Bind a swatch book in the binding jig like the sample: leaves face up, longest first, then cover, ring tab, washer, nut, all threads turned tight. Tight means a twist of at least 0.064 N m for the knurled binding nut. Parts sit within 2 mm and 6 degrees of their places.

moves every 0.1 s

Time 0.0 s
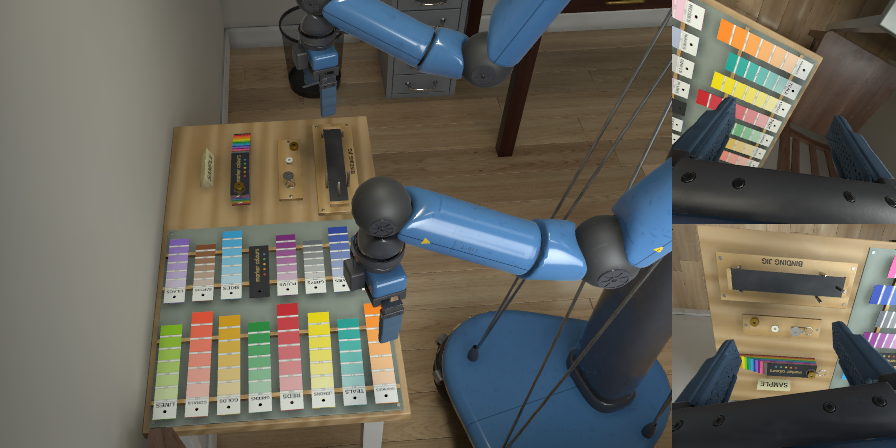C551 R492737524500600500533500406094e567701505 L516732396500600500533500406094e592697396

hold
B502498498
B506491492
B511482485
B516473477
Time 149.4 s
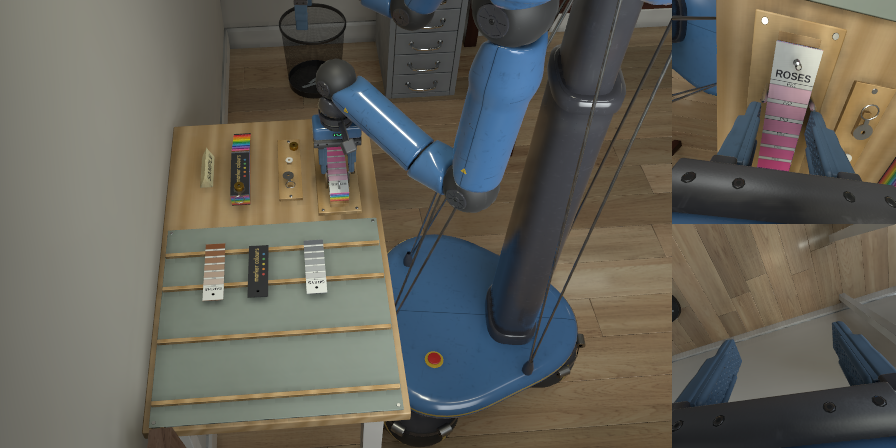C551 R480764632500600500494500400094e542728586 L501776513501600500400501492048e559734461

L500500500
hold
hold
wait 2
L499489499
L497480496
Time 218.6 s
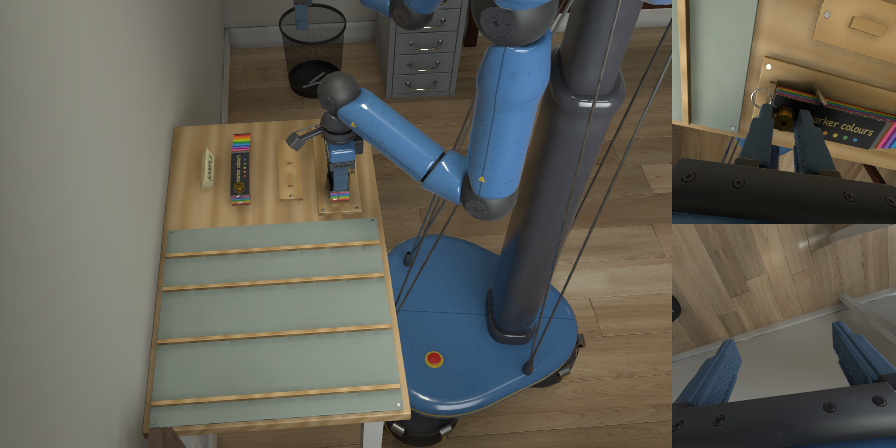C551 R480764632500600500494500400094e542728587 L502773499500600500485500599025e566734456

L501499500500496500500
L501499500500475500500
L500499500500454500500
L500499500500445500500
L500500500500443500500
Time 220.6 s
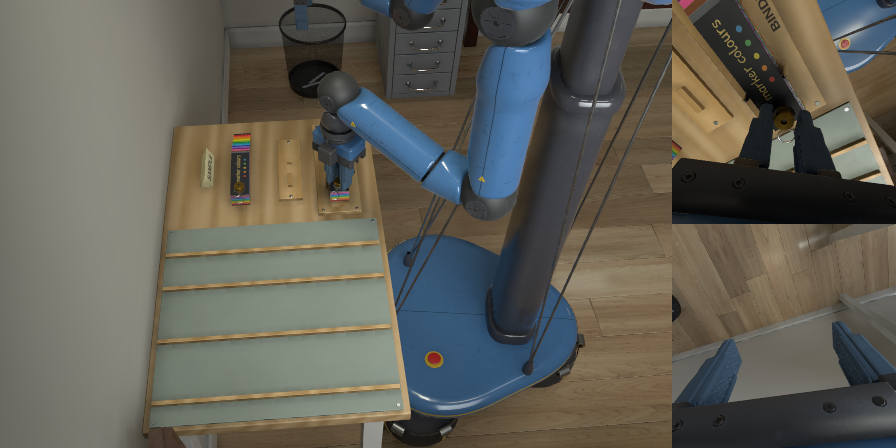C551 R480764632500600500494500400094e542728587 L502772499500600500585500448025e566734456

L500499500500443500500
L500500501500443501500
L500500500500442501500
L501500500500442500500
L500499500500447500488
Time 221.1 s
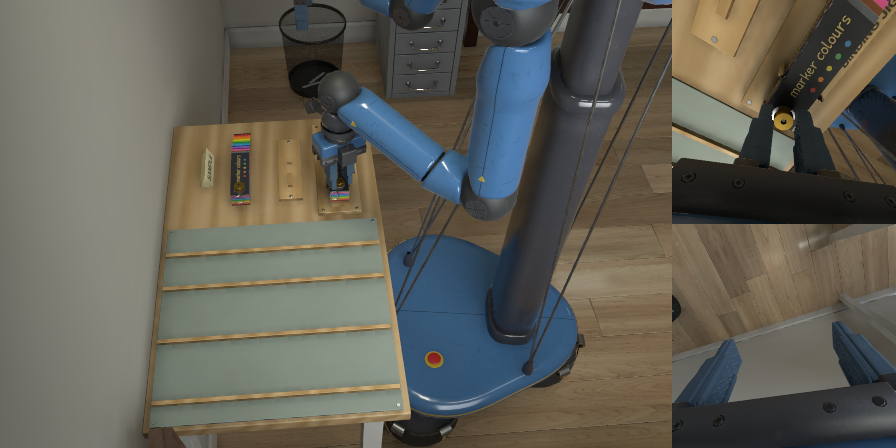C551 R480764632500600500494500400094e542728587 L502772499500600500585500552025e566734456

L500499500500468500500
L500500500500489500500
hold
hold
hold
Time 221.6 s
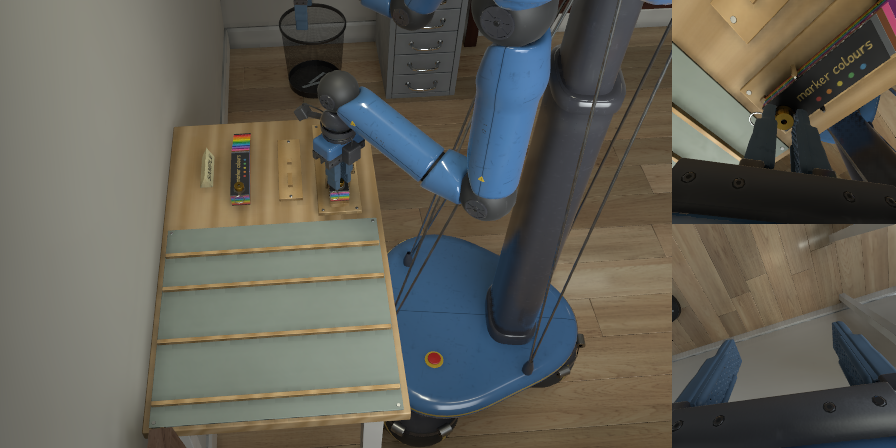C551 R480764632500600500494500400094e542728586 L502772499500600500574500568019e566734456

L500500500500504500492
L500500500500523500500
L500500500500543500500
L500500500500552500500
L500500500500553500500
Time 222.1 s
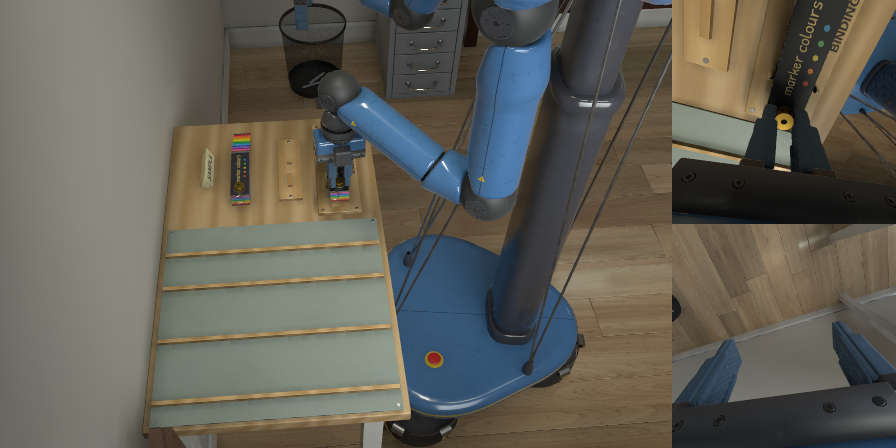C551 R480764632500600500494500400094e542728586 L502772499500600500600500508019e566734456

L500500500500553500500
L500500500500553499500
L500500500500554499500
L500500500500554500500
L500500500500553500500
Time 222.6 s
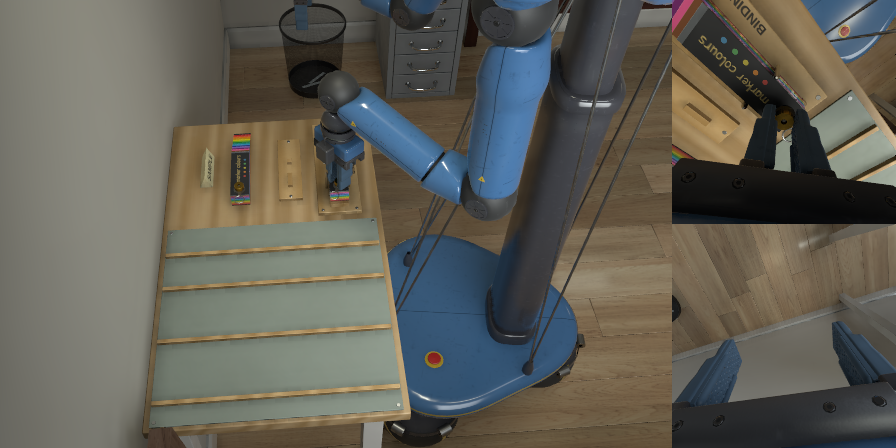C551 R480764632500600500494500400094e542728586 L502772499500600500558500419019e566734456

L500500500500553500500
L500500500500554500500
L500500500499554500500
L500500500499553500500
L500500500500553499500
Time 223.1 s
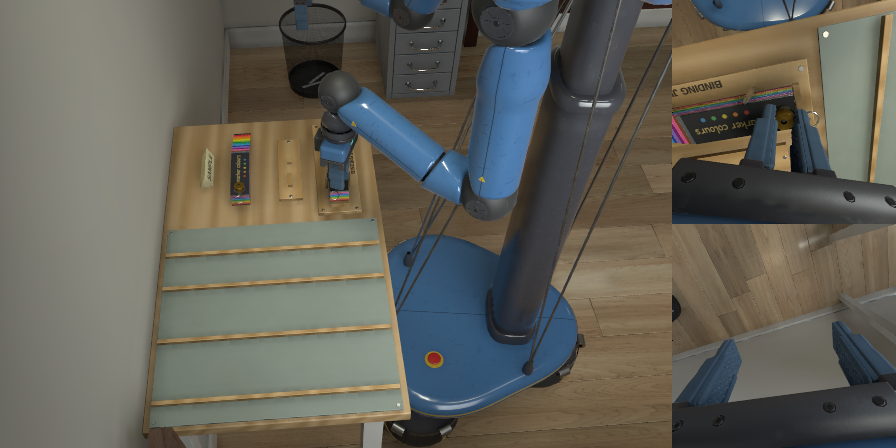C551 R480764632500600500494500400094e542728586 L502772499500600500461500408019e566734456

L500500500500553499500
L500500500500554500500
L500500500500554500500
L500500500500553500500
L500500500500553500500
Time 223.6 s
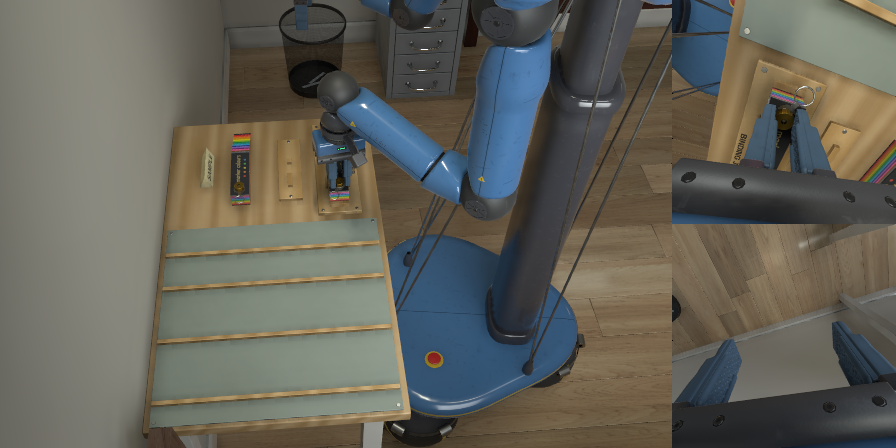C551 R480764632500600500494500400094e542728587 L502772499500600500401500486019e566734456

L500500500500550500500
L501500500500531500500
L501500500500511500500
hold
hold
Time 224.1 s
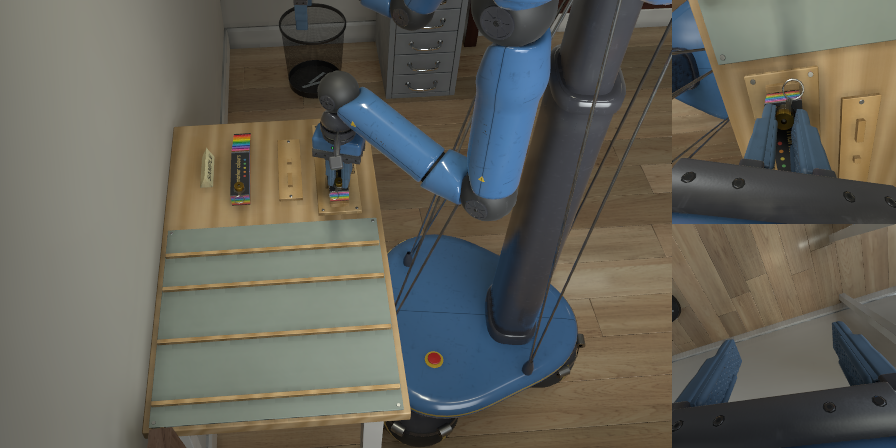C551 R480764632500600500494500400094e542728587 L502772499500600500403500524019e566734456

L500500500500522500500
L500500500500540500500
L500500500500528500500
L501500500500510500500
hold
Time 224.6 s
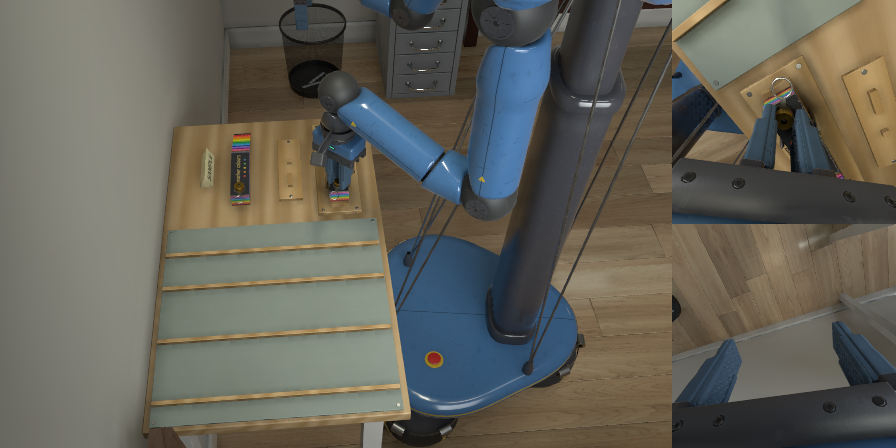C551 R480764632500600500494500400094e542728587 L502772499500600500419500559019e566734456

hold
hold
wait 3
L500500500500500500511
hold
hold
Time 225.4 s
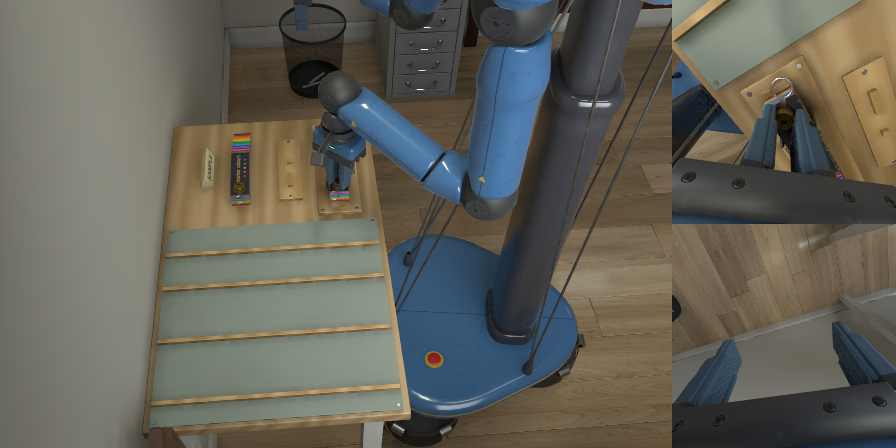C551 R480764632500600500494500400094e542728586 L502772499500600500419500559023e566734456

hold
hold
hold
L498499496
L496499491500499500500
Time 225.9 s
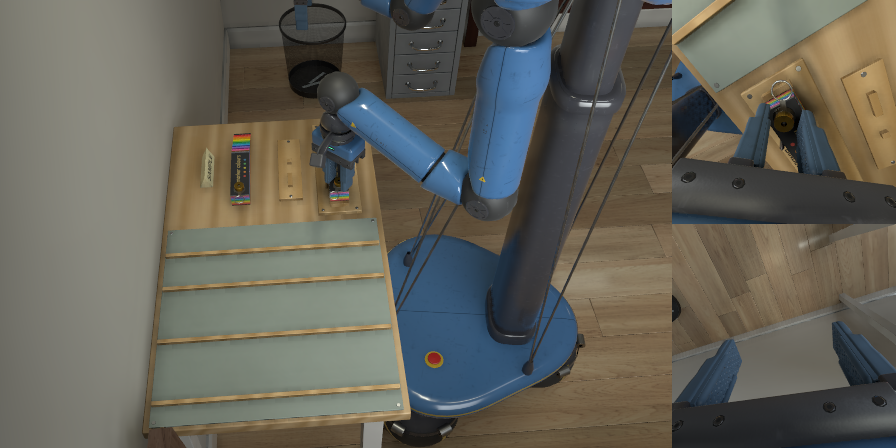C551 R480764632500600500494500400094e542728587 L501772498500600500419500559030e566734456

L495500486500493500500
L494500483500486500500
L494500485500483500500
L496500490500484500500
L498503495499490500500
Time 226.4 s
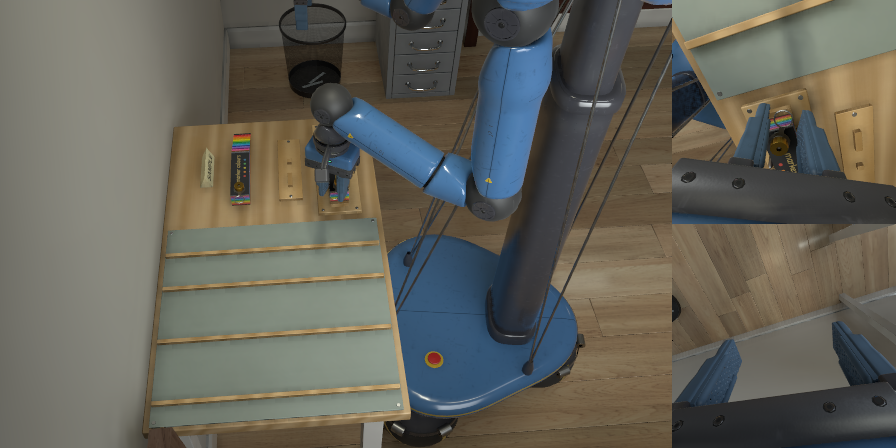C551 R480764632500600500494500400094e542728587 L499773491500600500407500537030e568734456

L500507499
L500507500
L500505500500500500489
hold
hold
